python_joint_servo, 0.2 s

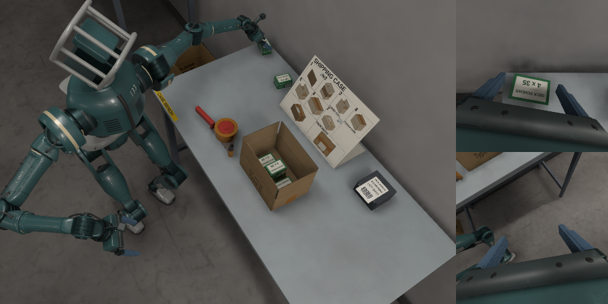R joints 49 74 -42 113 -84 68 -22, 459 -276 186, 33 47 -82, 82 -57 0, 104. L joints 124 114 -125 35 -81 36 -22, 91 927 62, 32 59 -74, 87 -49 -1, 104. Torso joints 341. Base. Camera 965 -398 1443, -34 41 -85, 74 67 2
right.servo_j([0.847, 1.284, -0.735, 1.974, -1.472, 1.192, -0.384])
right.gripper.move(0.104)
left.servo_j([2.163, 1.992, -2.188, 0.618, -1.406, 0.636, -0.384])
left.gripper.move(0.104)
torso.move(0.341)
base.move(0.000, 0.000, 0.000)

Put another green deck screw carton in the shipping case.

right.servo_j([0.846, 1.285, -0.735, 1.975, -1.472, 1.191, -0.385])
left.servo_j([2.308, 1.984, -2.306, 0.538, -1.381, 0.615, -0.455])
